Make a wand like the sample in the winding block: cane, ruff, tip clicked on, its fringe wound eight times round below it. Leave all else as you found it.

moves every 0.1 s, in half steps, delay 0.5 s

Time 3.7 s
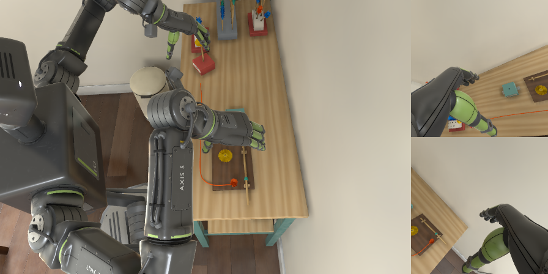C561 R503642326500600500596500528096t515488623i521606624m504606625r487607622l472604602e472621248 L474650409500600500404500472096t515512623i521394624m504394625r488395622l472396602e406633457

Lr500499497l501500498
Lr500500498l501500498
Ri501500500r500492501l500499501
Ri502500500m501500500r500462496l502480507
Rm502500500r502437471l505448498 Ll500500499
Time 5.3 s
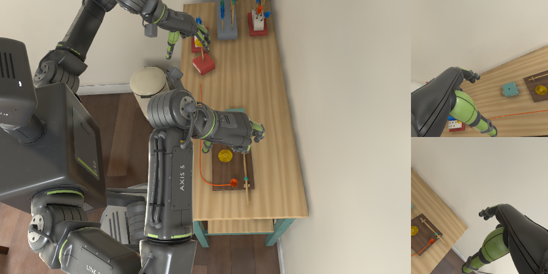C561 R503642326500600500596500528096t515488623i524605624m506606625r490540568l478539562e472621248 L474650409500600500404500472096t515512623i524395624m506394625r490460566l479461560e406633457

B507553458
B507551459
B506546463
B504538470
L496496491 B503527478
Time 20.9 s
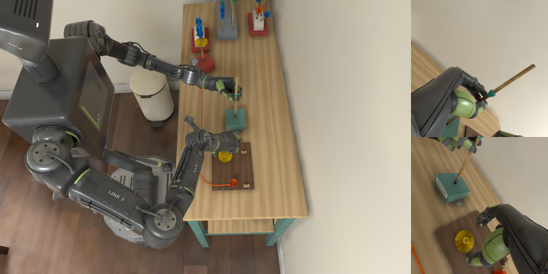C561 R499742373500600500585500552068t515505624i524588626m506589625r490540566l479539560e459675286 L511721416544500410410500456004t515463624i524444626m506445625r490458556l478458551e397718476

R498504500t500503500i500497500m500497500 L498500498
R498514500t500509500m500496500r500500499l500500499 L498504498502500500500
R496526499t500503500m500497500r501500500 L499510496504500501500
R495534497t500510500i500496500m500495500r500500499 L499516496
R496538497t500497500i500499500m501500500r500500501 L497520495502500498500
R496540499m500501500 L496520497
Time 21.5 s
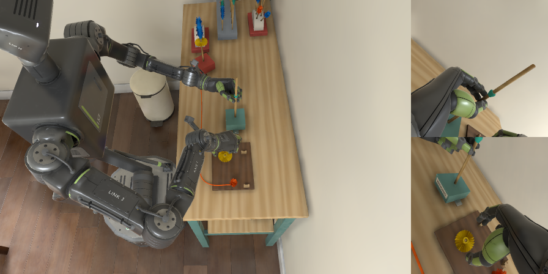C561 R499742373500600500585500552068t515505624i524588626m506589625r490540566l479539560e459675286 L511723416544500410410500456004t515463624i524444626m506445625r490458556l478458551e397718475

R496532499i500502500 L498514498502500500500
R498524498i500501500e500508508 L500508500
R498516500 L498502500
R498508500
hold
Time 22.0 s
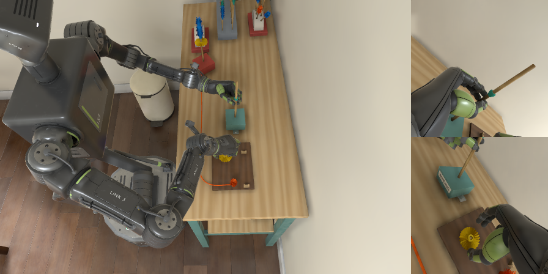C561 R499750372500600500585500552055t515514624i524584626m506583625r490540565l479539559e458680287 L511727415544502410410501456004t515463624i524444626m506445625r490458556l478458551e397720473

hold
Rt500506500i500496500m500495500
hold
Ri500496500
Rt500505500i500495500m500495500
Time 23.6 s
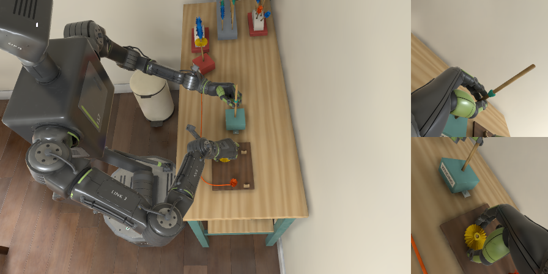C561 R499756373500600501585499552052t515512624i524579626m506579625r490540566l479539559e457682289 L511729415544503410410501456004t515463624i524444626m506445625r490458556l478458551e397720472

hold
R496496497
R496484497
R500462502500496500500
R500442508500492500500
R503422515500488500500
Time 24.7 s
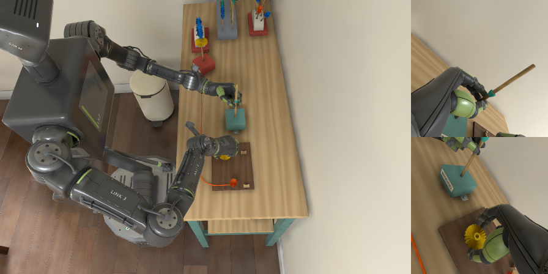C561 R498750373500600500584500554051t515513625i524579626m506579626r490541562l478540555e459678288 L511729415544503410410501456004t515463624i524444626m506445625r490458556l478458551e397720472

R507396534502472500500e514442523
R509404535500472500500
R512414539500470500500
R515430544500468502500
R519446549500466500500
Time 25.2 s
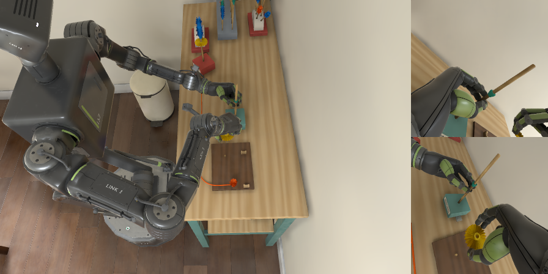C561 R501722381501600500570500572051t515513625i524579626m506579626r490541561l478540555e464661290 L511729415544503410410501456004t515463624i524444626m506445625r490458556l478458551e397720472

R522460553500466500500
R517476557500472500500
R513486558500478498500
R508496553500486498500t501505499i499497499m500497499r500500499
R501502545500494500500
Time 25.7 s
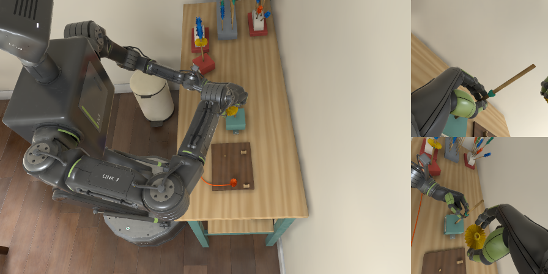C561 R504698392500600500547500588051t515513625i524579626m506579626r490541561l478540555e467649299 L511729415544503410410501456004t515463624i524444626m506445625r490458556l478458551e397720472

R498506530500498500500e499500533
R498504518
R498500508502500498500
hold
hold
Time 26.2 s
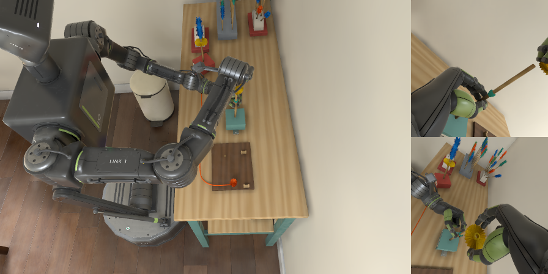C561 R509692408500600500525500597051t515513624i524578626m506579626r490541561l478540555e470650317 L511729416544503410410501456004t515463624i524444626m506445625r490458556l478458551e397720472

hold
hold
hold
R497498495
hold
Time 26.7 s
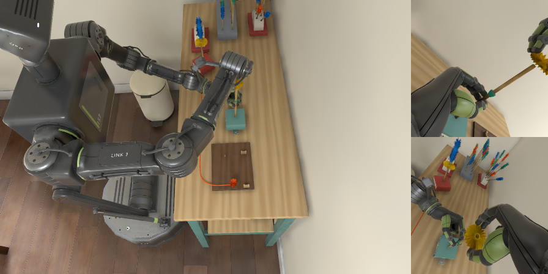C561 R509693413500600500523500597051t516513624i524578625m506578625r490541561l478540555e470650322 L511729415544503410410501456004t515463624i524444626m506445625r490458556l478458551e397720472

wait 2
R504498503
R509498508
R507500506t499505500i500498500
R502504500
R498510498
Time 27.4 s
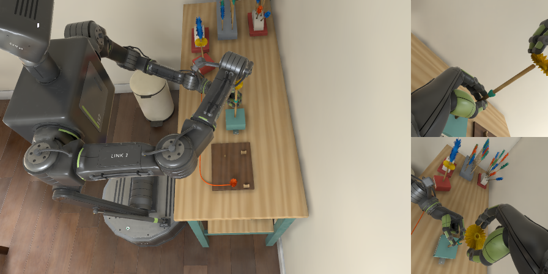C561 R509693413500600500524500597051t516513624i524578625m506578625r490541561l478540555e470650321 L511729416544503410410501456004t515463624i524444626m506445625r490458556l478458551e397720472

R496514497
R496510497
hold
hold
hold
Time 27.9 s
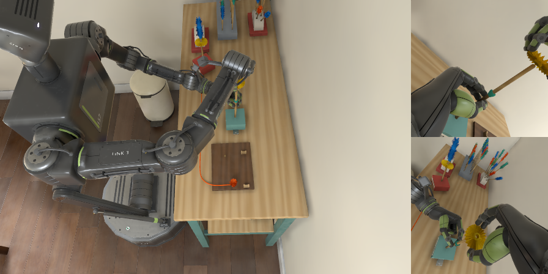C561 R511694414500600500523500597051t515513624i524578625m506578625r490541561l478540555e470651324 L511729416544503410410501456004t515463624i524444626m506445625r490458556l478458551e397720472

R498506498
R498520498
R496538497
R496550497
R498560498e500528508
R498562498
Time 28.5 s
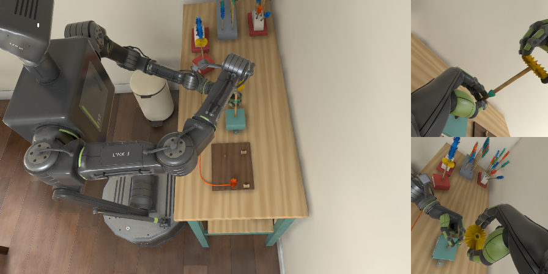C561 R511696414500600500524500597051t515513624i524578625m506578625r490541561l478540555e470652324 L511729416544503410410501456004t515463624i524444626m506445625r490458556l478458551e397720472

R496552497
R496538497
R498520498
R498510498t501504500i500499500
R498502498t500501500m500499500
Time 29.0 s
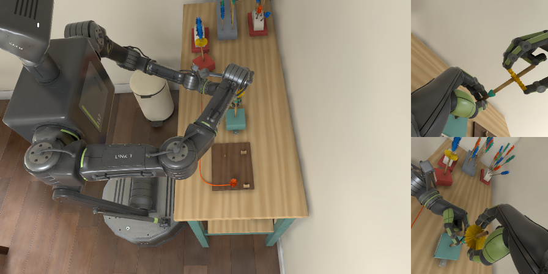C561 R511708414500600500523500597051t515513624i524578625m506578625r490541561l478540555e470658324 L511729415544503410410501456004t515463624i524444626m506444625r490458556l478458551e397720472

Rt500499500i500501500m500501500
Rt499497500i500503500m500504500
Rt499495500i500506500m500506500
Rt500494500i500507500m500507500r500500502l500500502
Rt500497500
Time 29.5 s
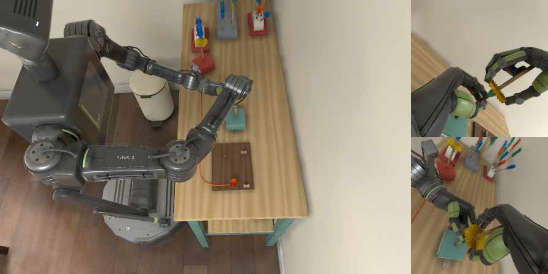C561 R511718414500600501524499597051t515513624i524578625m506578625r490541561l478540555e470664324 L511729416544503410410501456004t515463624i524444626m506444625r490458556l478458551e397720472

Rm500502500r500500503
Rt500501500l500500502 Lt500492497m500505497r500499500
Rr500500502
Rr500500502
Rl501500501
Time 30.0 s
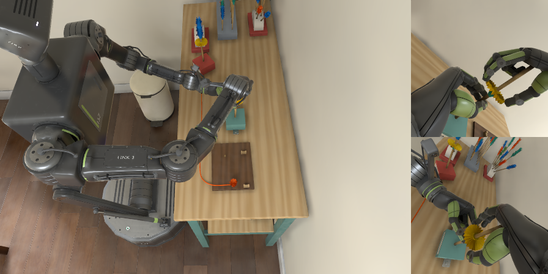C561 R511718414500600501524499597061t515508624i524584625m506584625r490541561l478540555e470664324 L511729416544503410410501456004t515463624i524444626m506444625r490458556l478458551e397720472

hold
hold
R496486497l500499501
R496470497
R498448498
R499432496t500506500i500494500m500494500
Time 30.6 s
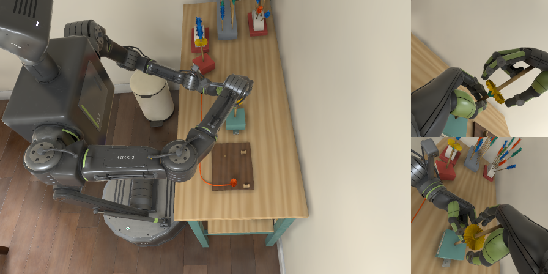C561 R511718414500600501524499597064t515507624i524586625m506586625r490541565l478540559e470664324 L511729416544503410410501456004t515463624i524444626m507445625r490457556l478458551e397720472

R497418487t500502500i500499500m500499500e504454491
R495414476t500505500i500497500m500498500r500500499l501501498e504452482
R494430458500502500500t500505500i500495500m500495500r500500501l501500500e501464465
R494456442500506500500i500495500m500495500e498474449
R493488425500508500500t500504500i500495500m500495500l500500501
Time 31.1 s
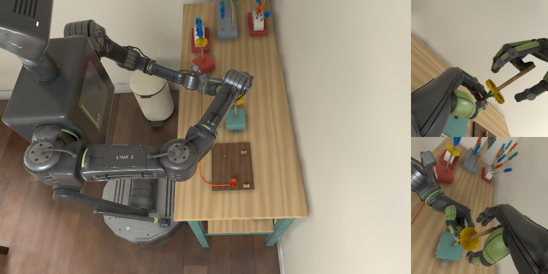C561 R511710414500600501524499597064t515507624i524586625m506586625r490541566l478539560e470661324 L511729416544503410410501456004t515463624i524444626m507445624r490457556l478458551e397720472

R491514416500512500500t500504500i500495500m500495500
R490534412500514502500
R490544410500514502500t500501500i500499500m500499500
R491550412500514500500t500504500i500498500m500498500r500500498l500500498
R491554414500514500500t500501500r500500499l500500499e470520426
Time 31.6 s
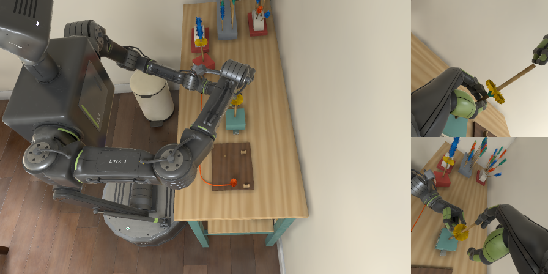C561 R510693404501600500526499596049t515515624i524579625m506579625r490541566l479539560e470650315 L511729416544503410410501456004t515463624i524444626m507445624r490457556l478458551e397720472

R491558416500512500500t500503500i500497500m500497500r500500498l500500498e469522434
R492560421500512500500t500499500i499500500m501500500r500500501l500500501e469524443
R493564423500512500500t500499500i500501500m500501500 Lt501492498m499504499
R491568425498510502500t500499500m500501500
R493566425498510500500
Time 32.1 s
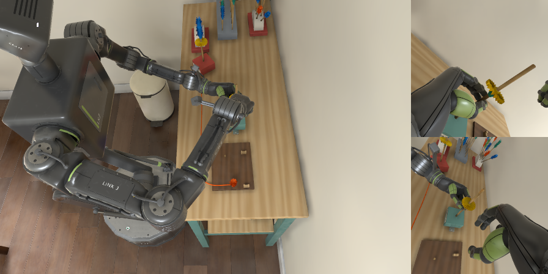C561 R508704380501600500539499592041t515519624i524575625m506575625r490541566l479539559e465655292 L511729415544503410410501456004t515463624i524444626m507445624r490457556l478458551e397720472

R493566427500510500500
R493558433500510500500
R493548443500508500500
R494534460500506500500
R497522475
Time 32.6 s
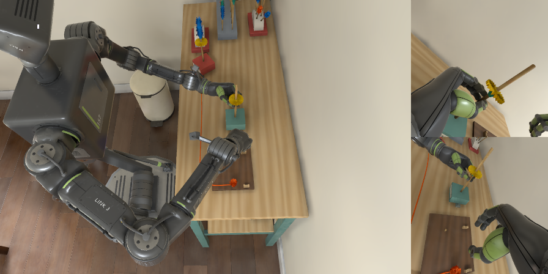C561 R506722358500600500549500587041t515519624i524574625m506574625r490541566l479539559e455662275 L511729415544503410410501456004t515463624i524444626m506445625r490457556l478458551e397721472

R498510489
hold
hold
hold
hold
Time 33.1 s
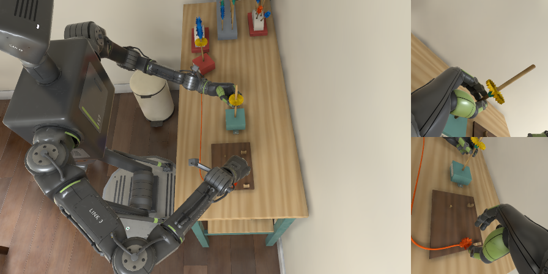C561 R505736343500600501555499583041t515519624i524574625m506574625r490541566l479539559e447668266 L511729415544503410410501456004t515463624i524444626m506445625r490457556l478458551e397721472

R498496502
R497496504
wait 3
R500504500t500503500i500498500m500498500e502496502
R500512498t500508499i499496499m500496499r500500498l500500498 Lm500505497
R501522496t500503500i500499500m500499500r500499500l501500500
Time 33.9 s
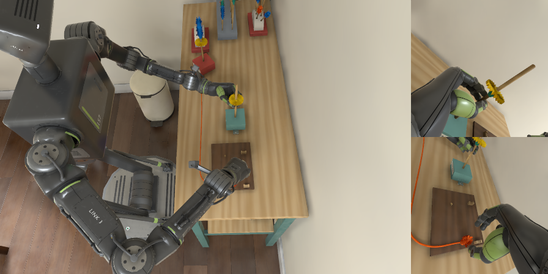C561 R505737343500600500555500583041t515519624i524574625m506574625r490541566l479539559e446668266 L511729415544503410410501456004t515463624i524444626m506445625r490457556l478458551e397721472

R501532496t500506499i500497500m500497499r500500499l500500499
R500536498t500497500i500501500m500501500r500500501l500500501
R500540498l500500501
R498534500
R498526500
R498518500
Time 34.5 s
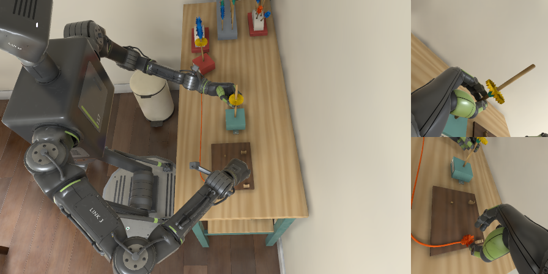C561 R506740342500600500555500583033t515524624i523572625m506572625r490540565l479539558e446669266 L511729415544503410410501456004t515463624i524444626m506445625r490457556l478458551e397720472

R498510500
hold
hold
Rt500504501i500497501m500496501
hold
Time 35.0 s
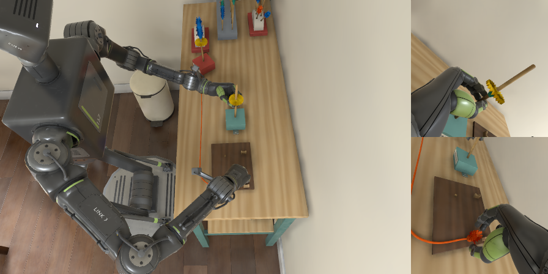C561 R506750342500600500555500583036t515521624i523573625m506572625r490540566l479539560e447674268 L511729415544503410410501456004t515463624i524444626m506445625r490457556l478458551e397720472

Rt500504500i500496500m500495500
Rt500505500i500494500m500494500
Rt500505500i500494500m500494500
Ri500495500m500495500
Rt500505500i500494500m500494500
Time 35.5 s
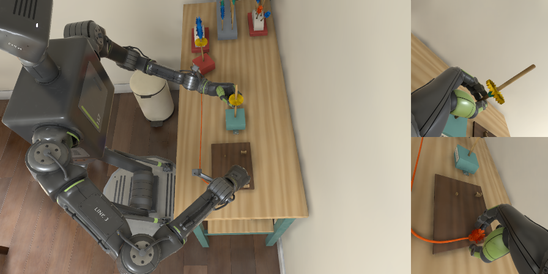C561 R506751342500600500555500583033t515523624i523571625m506571625r490540566l479539560e447675269 L511729415544503410410501456004t515463624i524444626m506445625r490457556l478458551e397720472

Rt500505500i500494500m500494500
Rt500502499i500499499m500499499
R498500500t500507498i500498499m500498498r500500499l500500499
Rt501512496i499497498m500496497r500500497l500500497
Rt501513496i499494498m499494497l501500497
